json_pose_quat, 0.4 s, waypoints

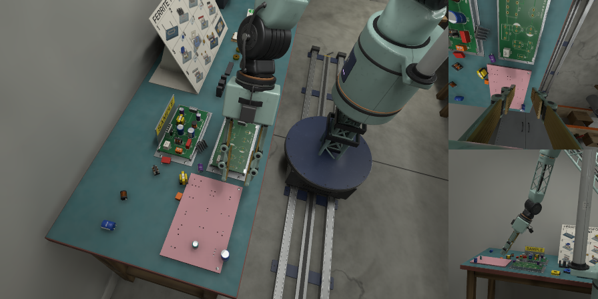R 438 672 106, -5 48 -88, -100 -5 3, 48. Base. Camera 418 1045 772, 9 -54 -84, -96 -28 7
{"arm": {"position": [0.438, 0.672, 0.106], "rotation": [0.158, -0.699, 0.671, 0.190], "gripper": 0.048}, "base": [0.000, 0.000, 0.000]}

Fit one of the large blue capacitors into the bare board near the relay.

{"arm": {"position": [0.416, 0.834, 0.095], "rotation": [0.161, -0.703, 0.660, 0.211]}}
